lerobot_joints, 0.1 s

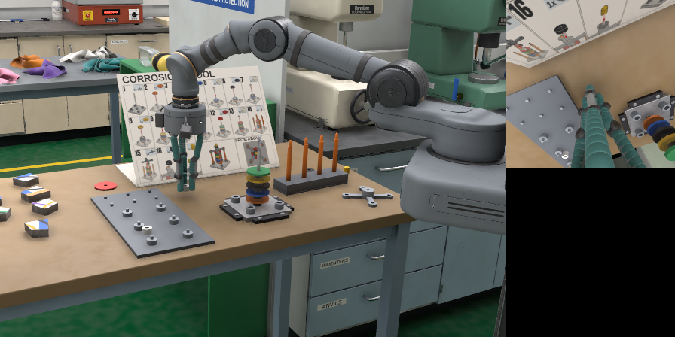R joints 14 -10 68 51 -19 73 -5, 711 -67 831, 0 1 -100, -33 -94 -1, 18. Torso joints 754. Camera -2 1298 1401, 34 -88 -32, -93 -37 3
{"j1.pos": 14.2, "j2.pos": -10.5, "j3.pos": 67.8, "j4.pos": 50.9, "j5.pos": -19.4, "j6.pos": 72.6, "j7.pos": -5.1, "grip.pos": 14, "t1.pos": 753.8}

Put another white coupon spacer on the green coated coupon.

{"j1.pos": 16.7, "j2.pos": -13.6, "j3.pos": 56.9, "j4.pos": 64.7, "j5.pos": -18.5, "j6.pos": 69.1, "j7.pos": -3.2, "grip.pos": 8, "t1.pos": 753.9}
